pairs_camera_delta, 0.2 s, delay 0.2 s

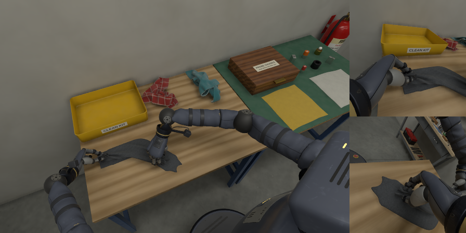R -64 197 911, 1 60 80, -48 71 -53, 13, tips 15 31 125, 24 58 126, 6 60 126, -10 40 66, -21 39 60. L -339 184 905, 65 13 75, 44 74 -51, 0, tips 15 -37 126, 24 -52 126, 9 -52 128, -10 -43 56, -22 -42 51. Base. Camera 875, -1 -59 -81

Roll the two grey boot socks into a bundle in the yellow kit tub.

R: grip=-13 thumb thumb_x=+0 thumb_y=+9 thumb_z=+0 index index_x=+0 index_y=-11 index_z=-1 middle middle_x=+0 middle_y=-10 middle_z=+0 ring ring_x=+0 ring_y=+1 ring_z=+0 little little_x=+0 little_y=-1 little_z=+0 | L: position x=+0 y=+0 z=+0 grip=+1 thumb thumb_x=+2 thumb_y=-21 thumb_z=-7 index index_x=-2 index_y=+8 index_z=-3 middle middle_x=-4 middle_y=+12 middle_z=-6 ring ring_x=+0 ring_y=+0 ring_z=+0 little little_x=+0 little_y=+0 little_z=+0 | base forward=+0 left=+0 turn_left=+0.0
